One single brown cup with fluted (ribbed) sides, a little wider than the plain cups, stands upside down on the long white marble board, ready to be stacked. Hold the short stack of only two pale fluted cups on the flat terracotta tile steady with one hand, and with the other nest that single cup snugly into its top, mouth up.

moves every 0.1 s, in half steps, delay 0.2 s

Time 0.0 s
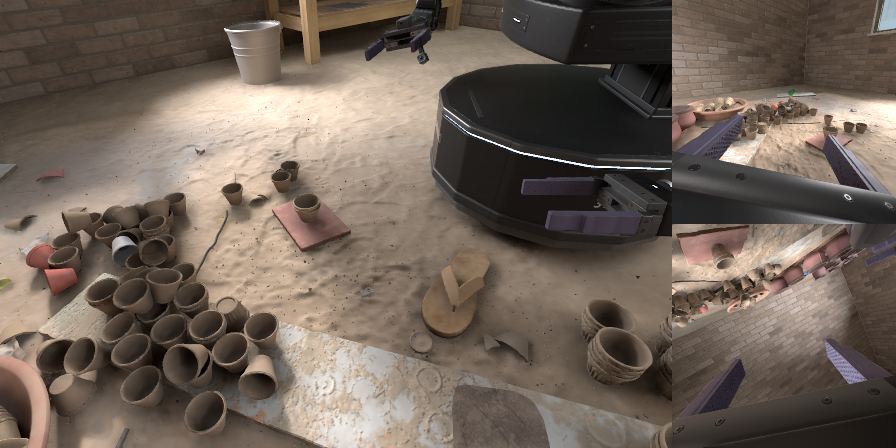C539 R529553481454507412585477454110e591475571 L568576352402507517518521596110e644487334

hold
R498500499 L496500500
R494500494501500503500 L487500499501498498500
R483498486504498509500 L462500499502492497500
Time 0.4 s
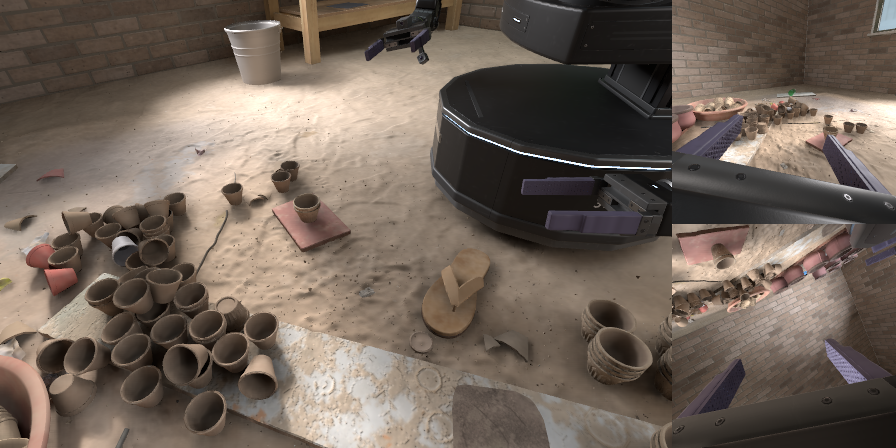C539 R529553481454507412585477454110e591475571 L568576352402507517518521596110e644487334

R470498476506498517500 L432500498506486494500
R460498466506496522500 L409500499507484492500e464498482
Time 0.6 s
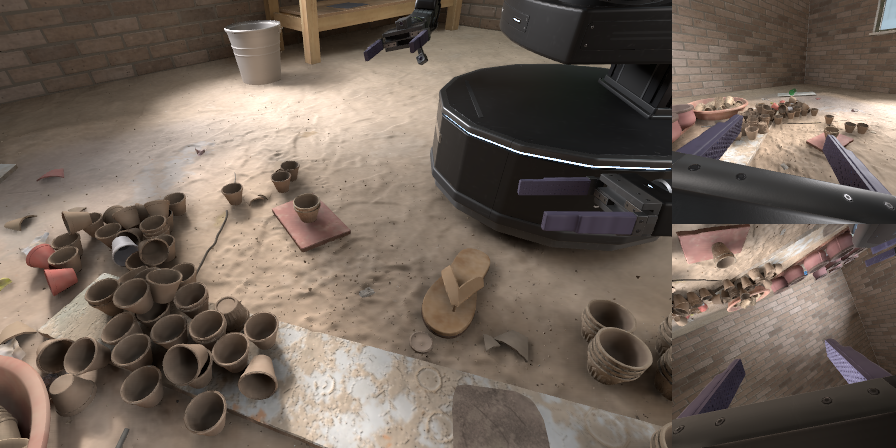C539 R528553480454507412586478454110e590476571 L566576352402508516517520596110e643487334

R455500463508496523500 L396500496508482491500e437504473
R453500462509496524500 L392502496508480491500e434504474
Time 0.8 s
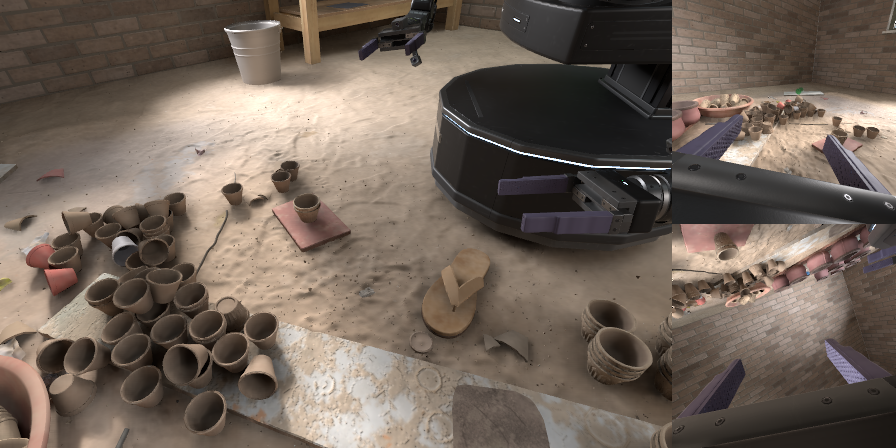C539 R524553477455506411588486454110e588477570 L557576352401510510512518598110e642488334

R453502462508498526500 L392504496506480490500e430510478
R452504459508498526500 L391508498506478490500e438518483
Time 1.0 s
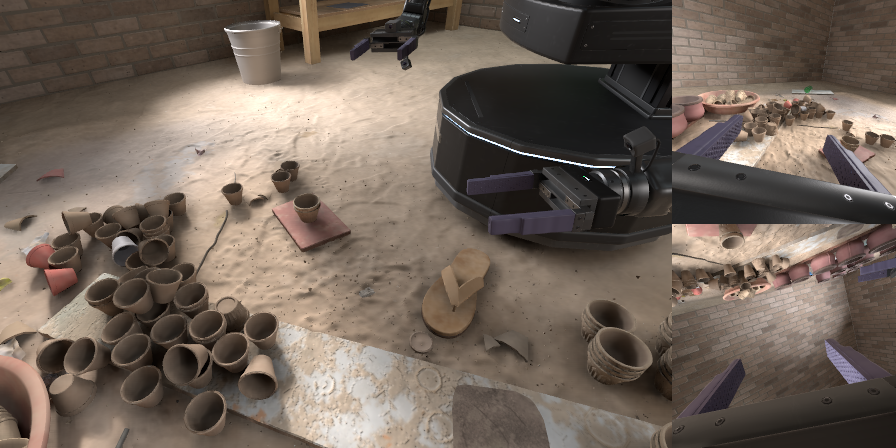C539 R519553473456505410590496456110e585480568 L545576352401513504506515599110e635488331

R451510461508498526500 L391512498509478489500
R453516462508496526500 L394518497509480489500
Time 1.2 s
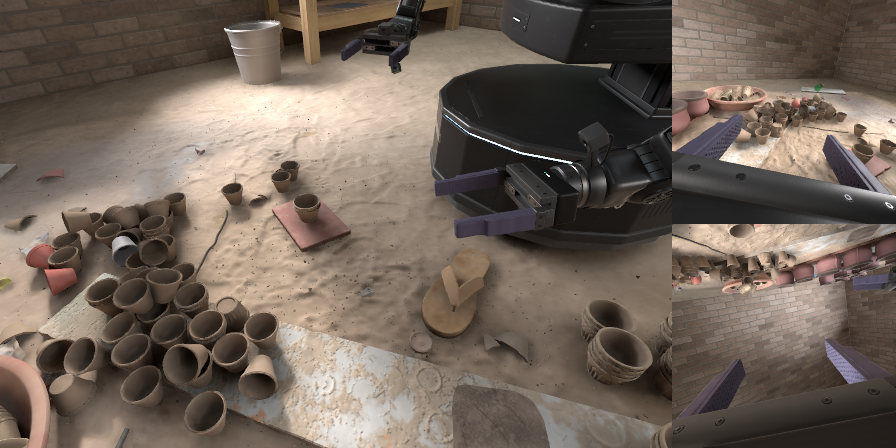C539 R514553468457504410590506457110e582483566 L533577352401516497499512599110e628489329

R453518462508496526493 L394520497508480491494
R453520462509498524500 L392522496508478491500
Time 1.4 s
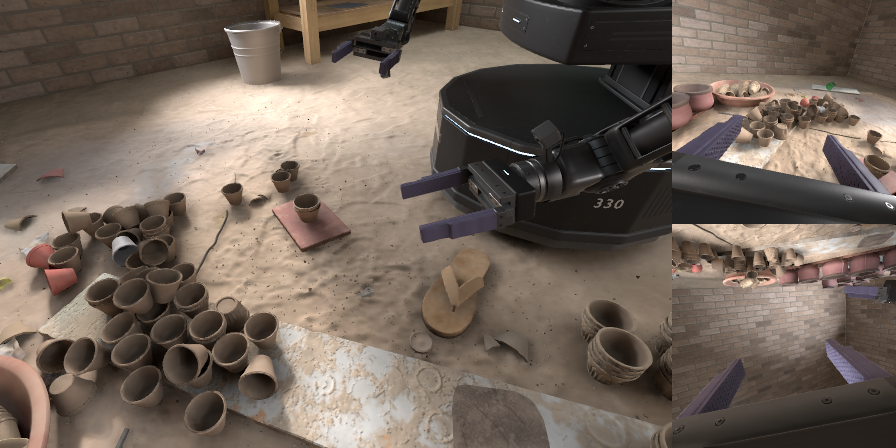C539 R508555464458503410590516458110e578487563 L521579352403520490491509599110e622493328

R453520462509498524485 L393522494507478488481
R454518460510498527500 L394522497507478488500e423546514
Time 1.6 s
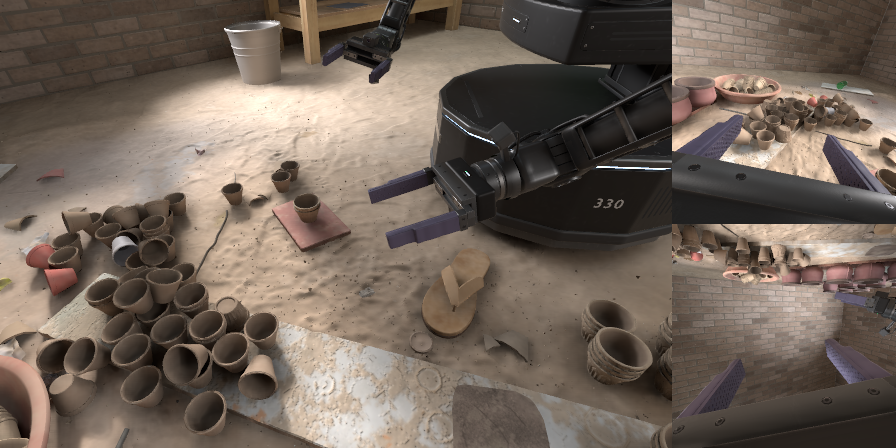C539 R502557460459502409588526461110e574492559 L509581352404524483484507599110e616498328

R454518460510498527483 L394522497508478491469e419546521
R453520462509498524500 L395524495508480491500e409540526
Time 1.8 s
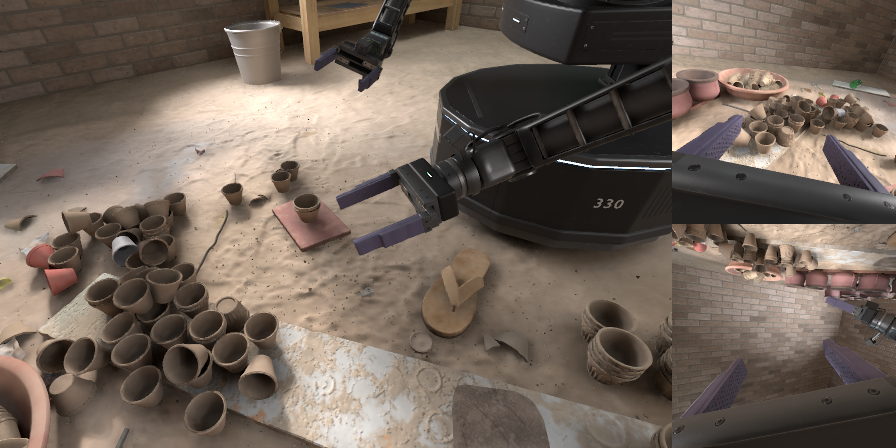C539 R497559456460502408586536463100e570496555 L497584352407529476477505597108e607503329

R453520462509496524497 L393522494506480490471e405534533
R453520462508496526500 L393522494506478490500e403530541
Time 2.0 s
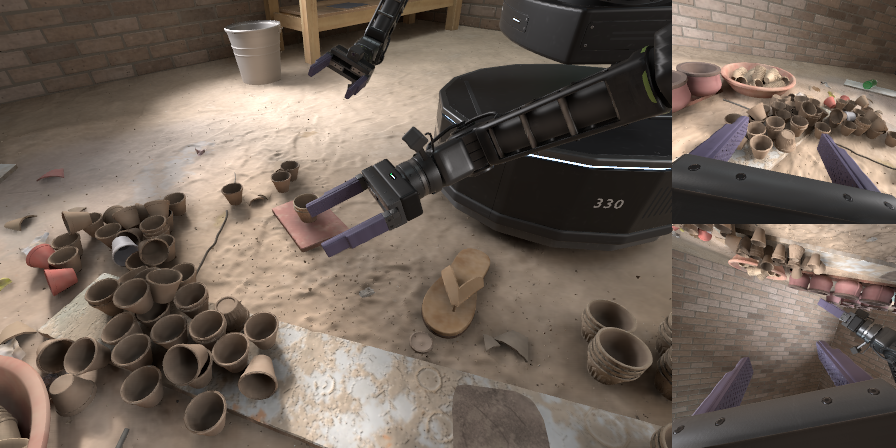C539 R492562451461501408582546466088e567499550 L485587352410532470469503595090e599508332

R455520463508498526500 L394522497509478489500e406532552
R462520467508498526500 L397520499508478491500e441568567
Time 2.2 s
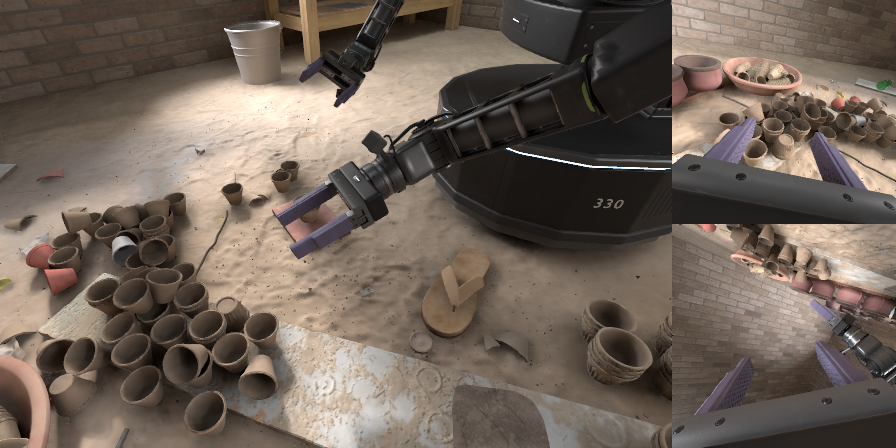C539 R486564447463501407578555470084e563503544 L473589352414536465463502593072e588512336

R471518474508498526500 L405516497508480491500e470604589
R483516486507498520500 L435522493508480491500e481594590
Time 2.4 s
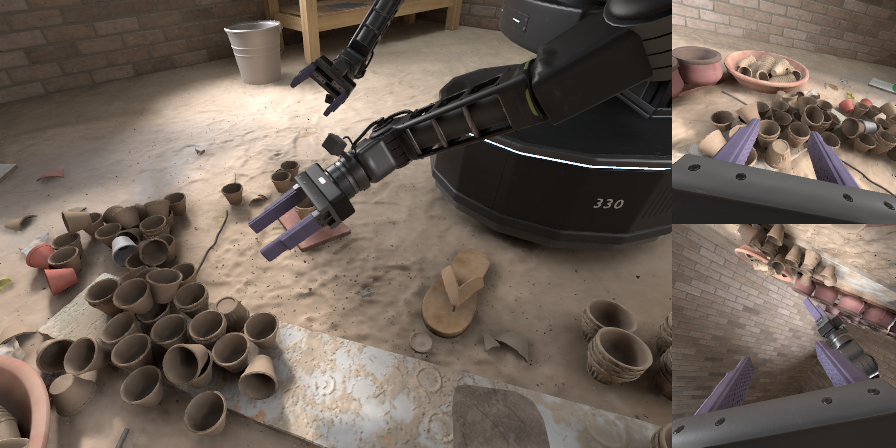C539 R481567443464501407573563472084e561507537 L461592353418541459456501590066e578516342

R492512493505498515500 L468522491505480491500e481562574
R498508499504500509500 L490518494504486493500e486536549
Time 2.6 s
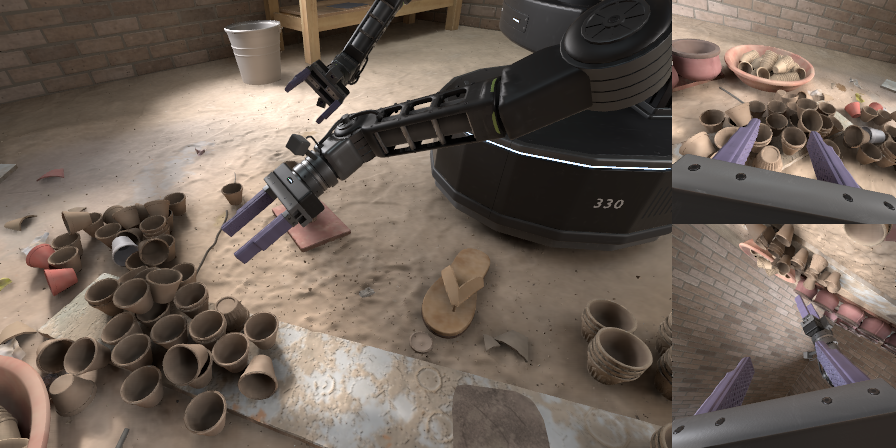C539 R478569441465501406567570476084e559510531 L451594353423545455449500586066e575527351

L500510496502492497500e495516525
Le499506511
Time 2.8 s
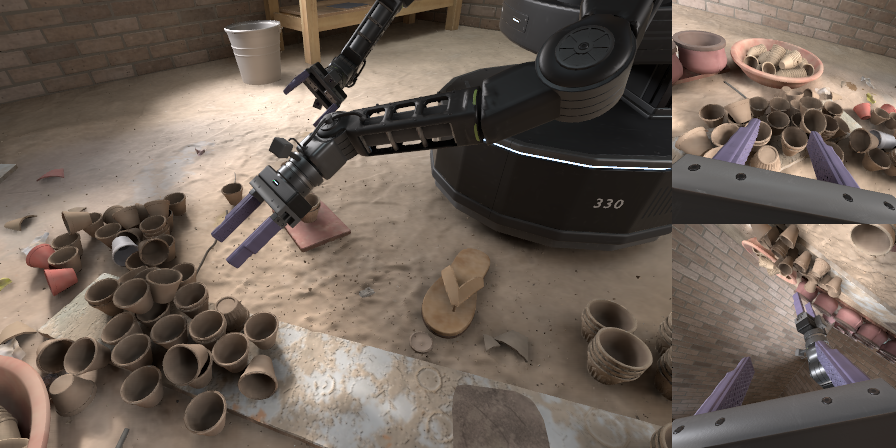C539 R478570440466501406564574478084e559512528 L448597353428549451443500582066e573533360

L501500498500498500500
hold
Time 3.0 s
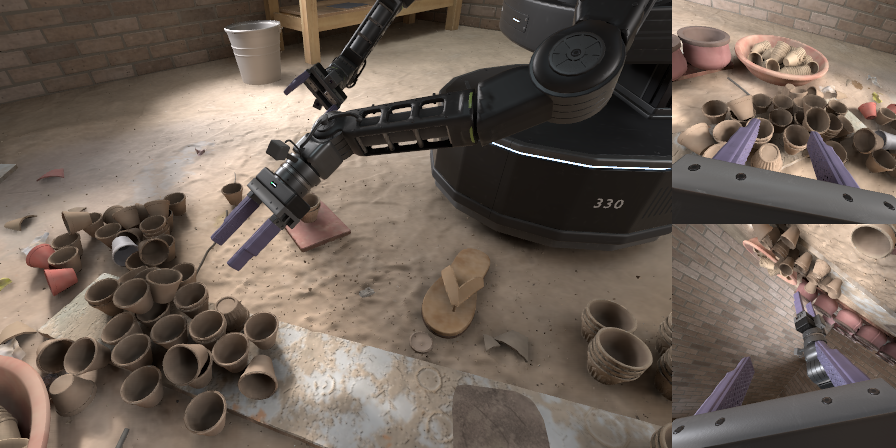C539 R478570440465501406563574478084e559512528 L448598352430550449442500581066e572535362

hold
hold
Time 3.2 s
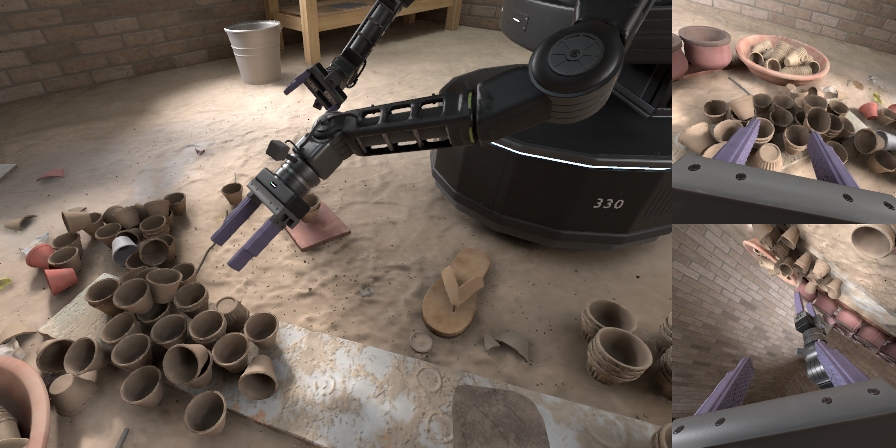C539 R478570440465501406563574478084e559512528 L448598352430550449441500581066e572536363

hold
hold
R502496501 L502494501
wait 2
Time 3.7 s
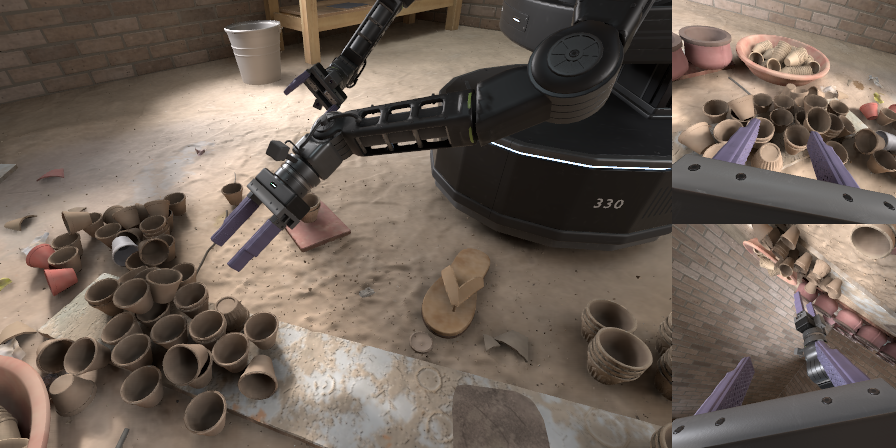C539 R478570440465501406563574478084e559512528 L449598352430550449441500581066e572536363

L501498498
R501504498e499508497 L501504498e499508502
R500518500e499522497 L500518500e499522502
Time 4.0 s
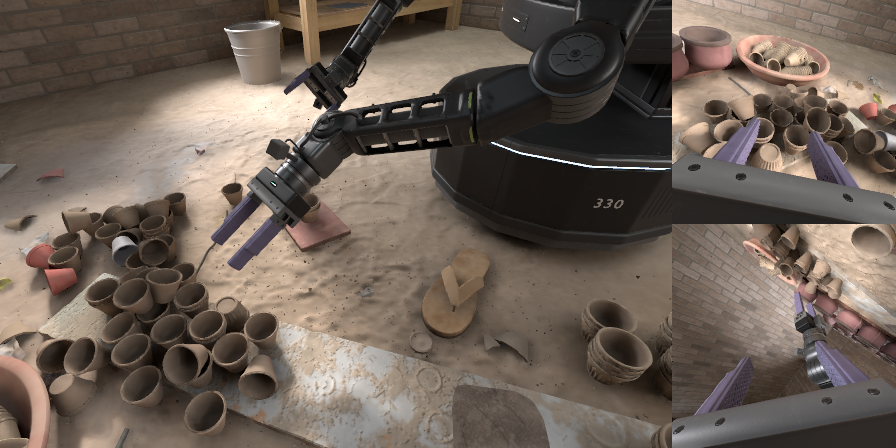C539 R478570441465501406563574477084e559512528 L449597352430550449441500581066e572536363

R500534500e499536497 L499532502e497536501
R500544500e500546496 L500542500e497542501
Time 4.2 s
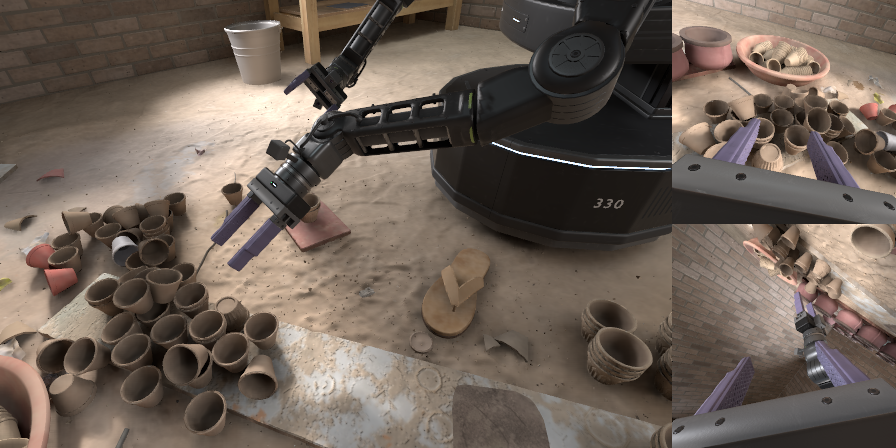C539 R478571440465501406563574477084e559513528 L449598352430550449441500581066e573536363

R500546500e501550494 L500546500e498544503
R502542501e502544497 L500542500e498542503
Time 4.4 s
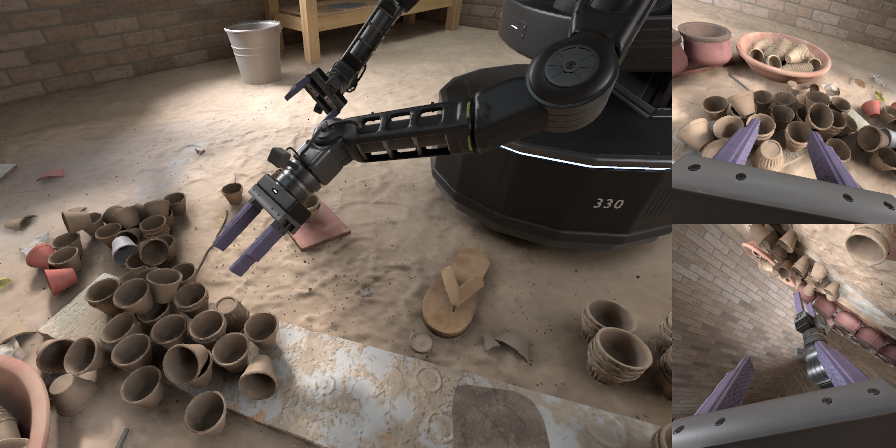C539 R478575440465501406563574478084e559516528 L449602352430550449441500581066e572540363

R502530501e500534504 L502532501e501538498
R500514500e498520508 L502514501e502526497
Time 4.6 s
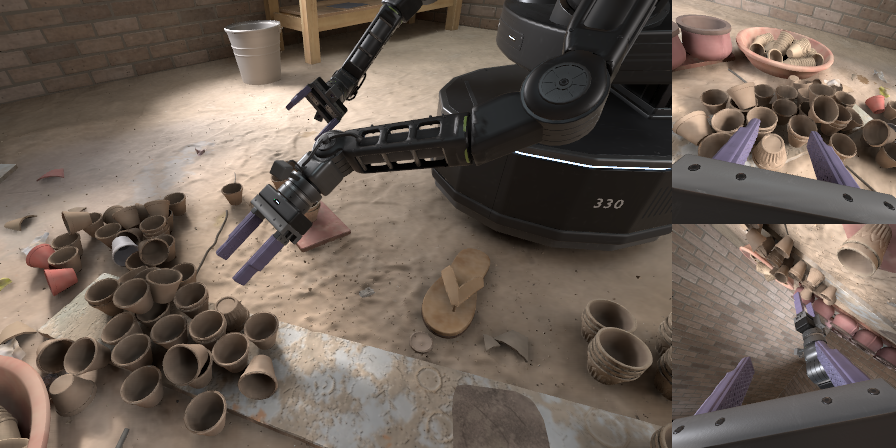C539 R477580440465501406563574478084e559522527 L449607352430550449441500581066e572545363

hold
hold
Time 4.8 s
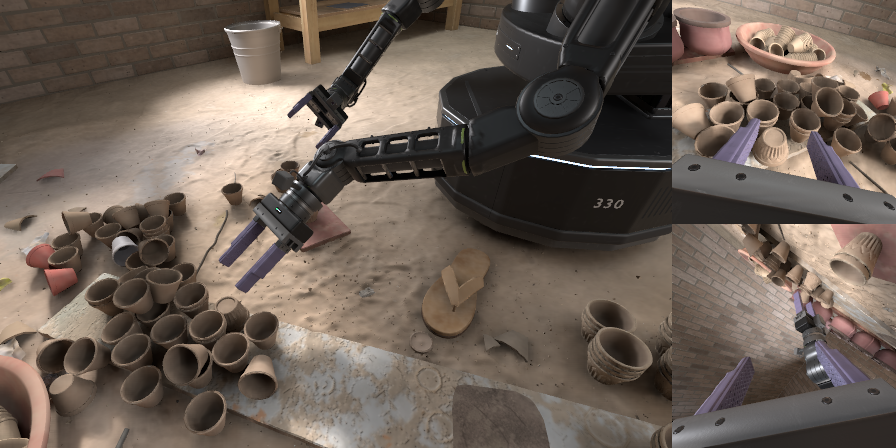C539 R478584440465501406563574477084e559526528 L449612352430550449441500581066e572549363

hold
hold
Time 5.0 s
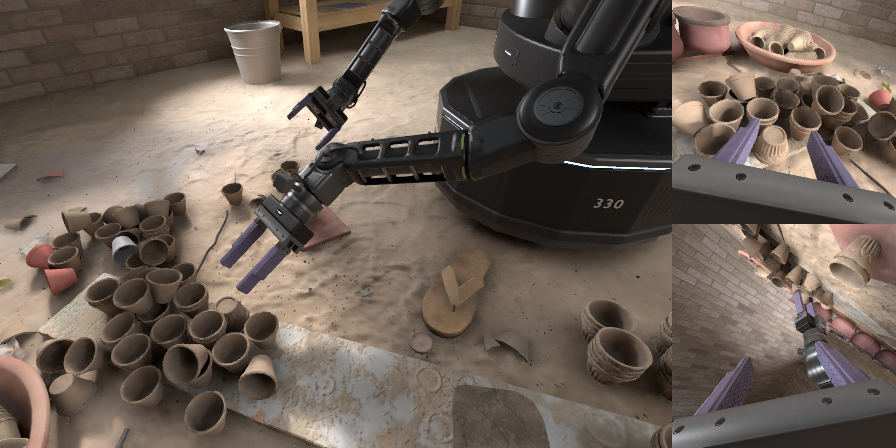C539 R477584440465501406563574477084e559526528 L449612352430550449441500581066e573550363

L501502498
L502508497498500503500e494496499
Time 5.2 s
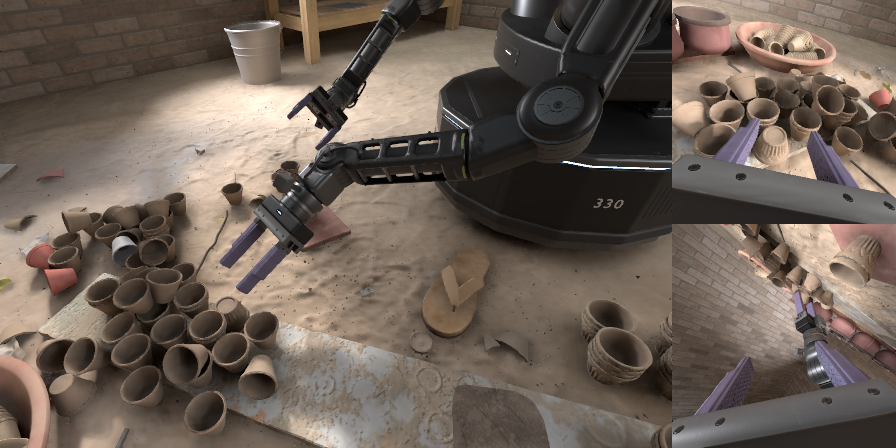C539 R477584440465501406563574477084e559526528 L449612352430550449441500581066e573550363

L500516491494498506500e490496501
L497524485492498509500e486502513
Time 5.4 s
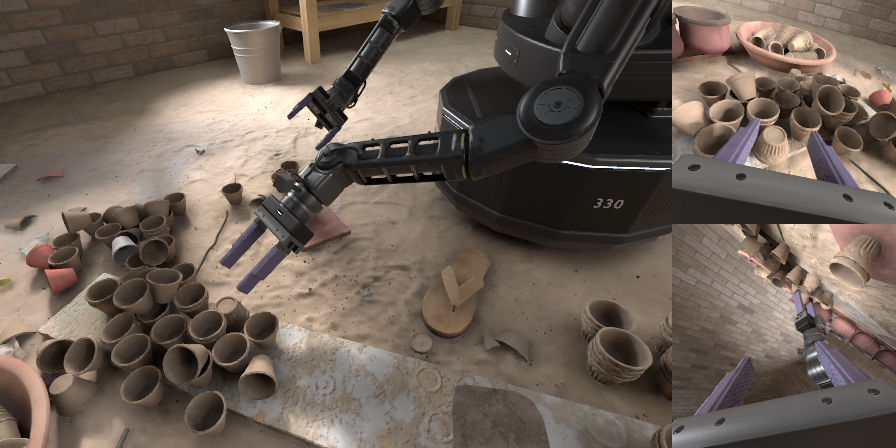C539 R478584440465501406563574478084e559526528 L449612352430550449441500581066e573550363

L491530483491498511500e476502526
L486532480489496512500e463498536
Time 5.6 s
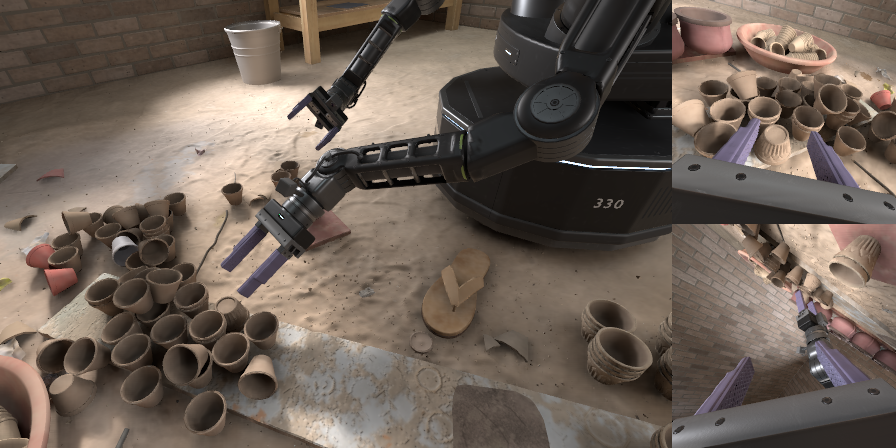C539 R478585440465501406563574478084e559527528 L449614351429547448440500580066e571550363

L482532483491496511500e457500547
L481532485492498509500
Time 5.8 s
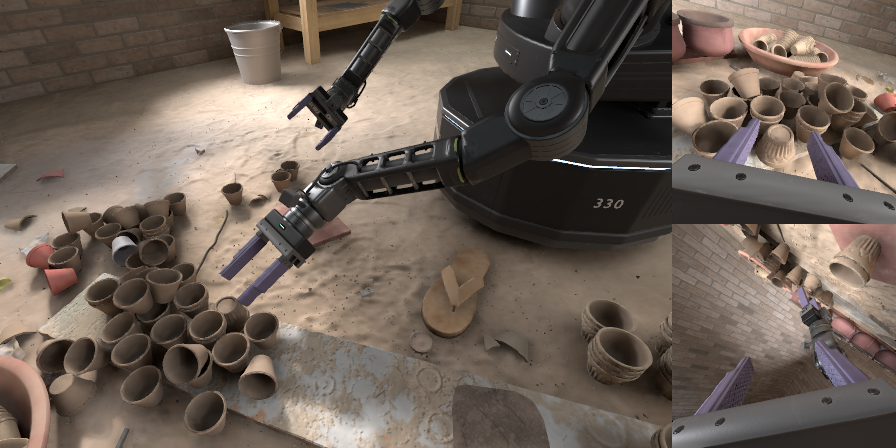C539 R477584440465501406563574477084e559526528 L448618349428543446440500580066e569550365

L485532487
L486526488499500502487e456490558
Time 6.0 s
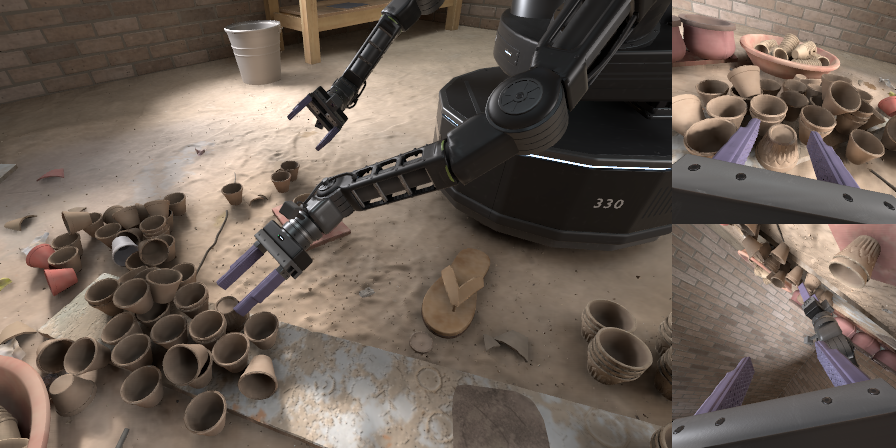C539 R478585440465501406563574478084e559527528 L446622347427537443439500579066e565550371

L491516492e465488545
L494502494e480492528
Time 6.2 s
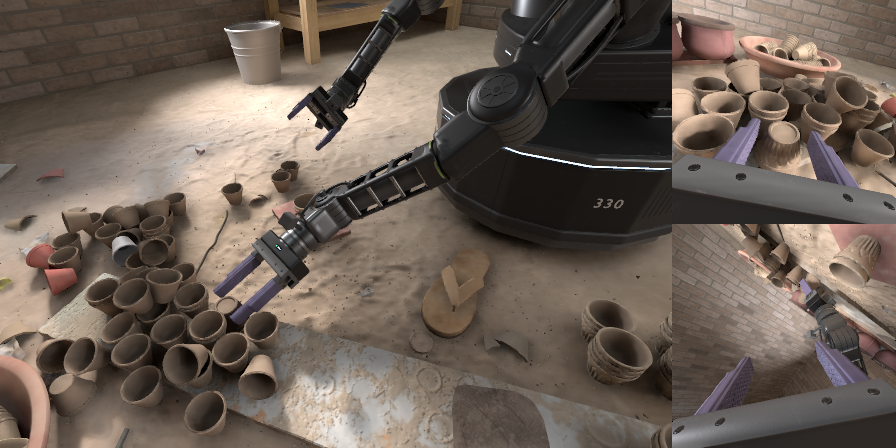C539 R478585440465501406563574478084e559526528 L444625345426535442438500579066e560550378

Le491498511
hold
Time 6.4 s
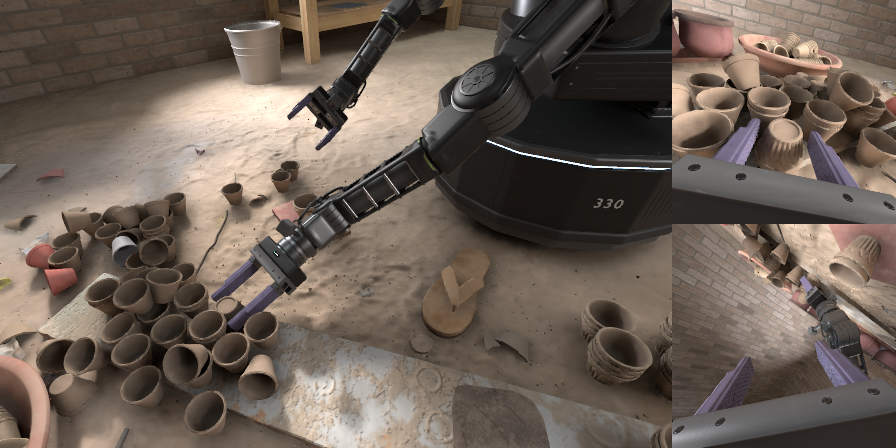C539 R478585440465501406563574478084e559526528 L442627344426534442439500579066e557548383

hold
hold
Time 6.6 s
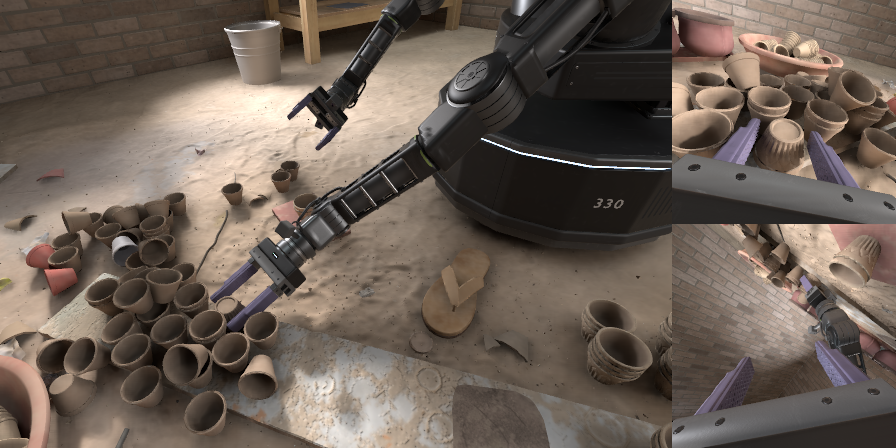C539 R478585440465501406563574478084e559526528 L442628344426534442438500579066e556548384

hold
hold
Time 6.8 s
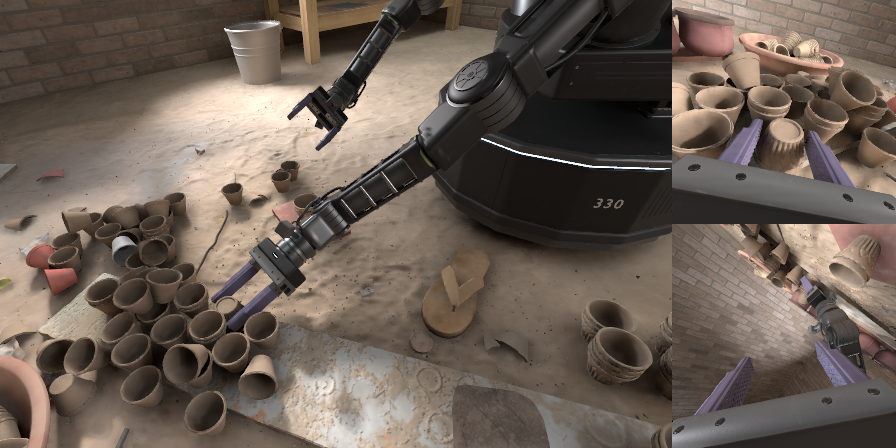C539 R478585440465501406563574478084e559526528 L442628344426534442438500579058e556548384

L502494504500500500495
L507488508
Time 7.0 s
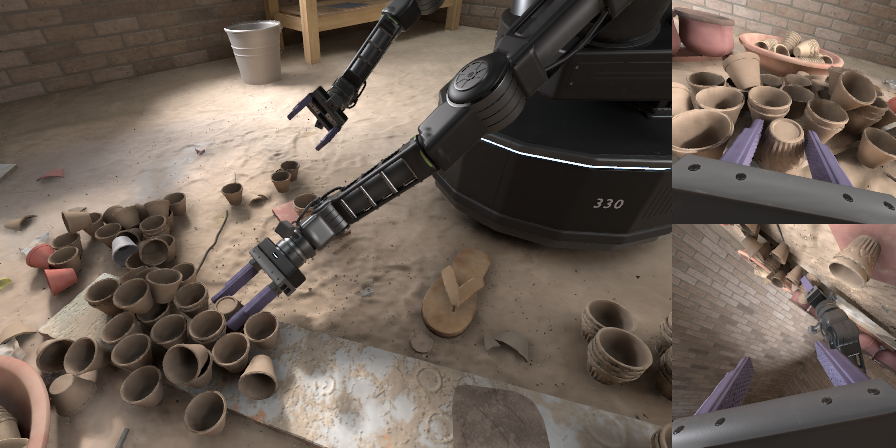C539 R478585440465501406563574478084e559526528 L442628344426535442438500579057e556548384

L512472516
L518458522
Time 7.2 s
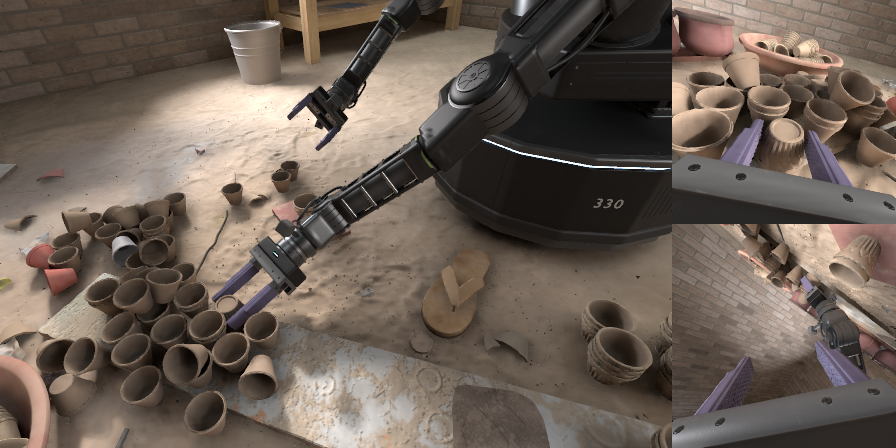C539 R478585440465501406563574477084e559527528 L443627345426535442438500579057e556548383

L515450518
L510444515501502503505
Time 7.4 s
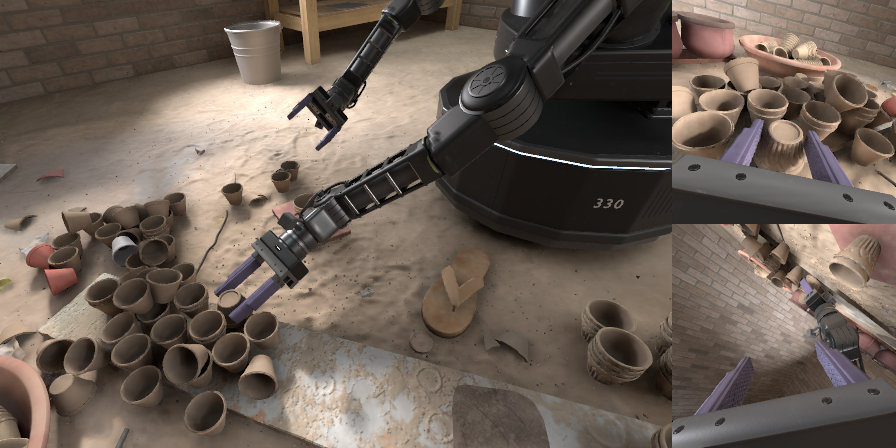C539 R478585440465501406563574477084e559527528 L444624347426535442438500579057e559548377

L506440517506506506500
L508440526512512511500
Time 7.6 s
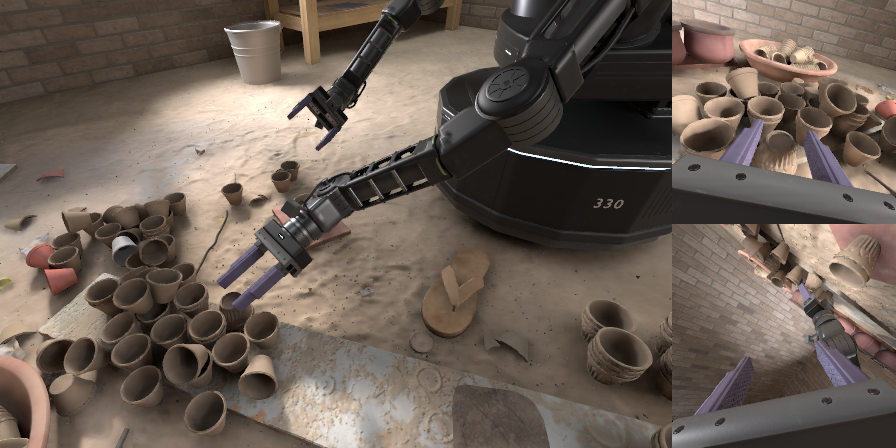C539 R478585440465501406563574477084e559527528 L446618349426535442438500579057e562547370

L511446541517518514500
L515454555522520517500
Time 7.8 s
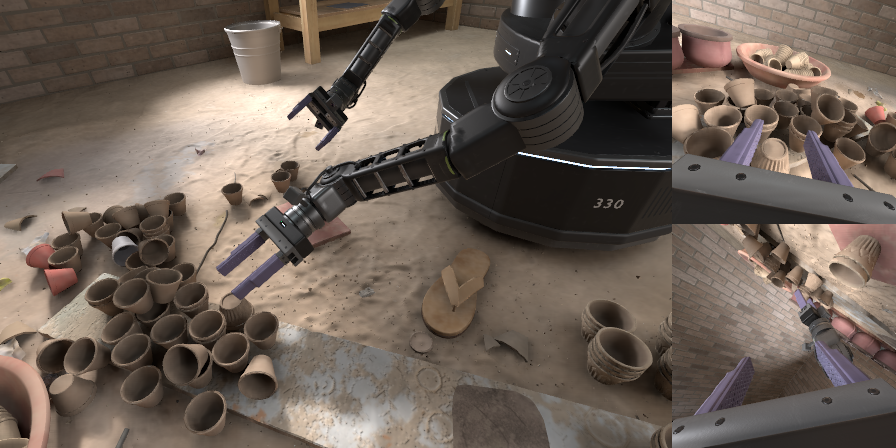C539 R478585440465501406563574477084e559527528 L447612351424535446441496581057e565545363

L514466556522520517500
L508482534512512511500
